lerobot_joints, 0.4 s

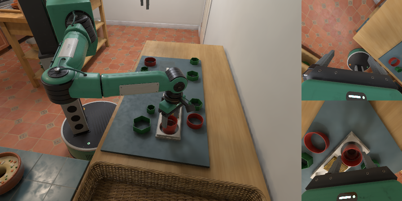R joints 100 109 -104 99 -94 87 -122, 320 -717 880, -1 1 -100, -92 -38 1, 65. L joints 110 49 -95 95 103 -98 46, 602 292 1080, 0 0 -100, 0 -100 0, 110. Torso joints 581. Base. Camera 42 -1161 1448, 29 69 -66, 92 -39 0
{"right_j1.pos": 100.3, "right_j2.pos": 109.2, "right_j3.pos": -104.1, "right_j4.pos": 98.9, "right_j5.pos": -93.8, "right_j6.pos": 86.8, "right_j7.pos": -122.2, "right_grip.pos": 59, "left_j1.pos": 109.6, "left_j2.pos": 49.5, "left_j3.pos": -95.4, "left_j4.pos": 94.7, "left_j5.pos": 103.5, "left_j6.pos": -98.4, "left_j7.pos": 45.7, "left_grip.pos": 100, "t1.pos": 580.6, "forward.pos": 0.0, "left.pos": 0.0, "turn_left.pos": 0.0}

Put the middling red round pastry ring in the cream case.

{"right_j1.pos": 99.6, "right_j2.pos": 109.0, "right_j3.pos": -105.3, "right_j4.pos": 98.7, "right_j5.pos": -93.9, "right_j6.pos": 84.9, "right_j7.pos": -122.2, "right_grip.pos": 54, "left_j1.pos": 109.6, "left_j2.pos": 49.5, "left_j3.pos": -95.4, "left_j4.pos": 94.7, "left_j5.pos": 103.5, "left_j6.pos": -98.4, "left_j7.pos": 45.7, "left_grip.pos": 100, "t1.pos": 580.6, "forward.pos": 0.0, "left.pos": 0.0, "turn_left.pos": 0.0}
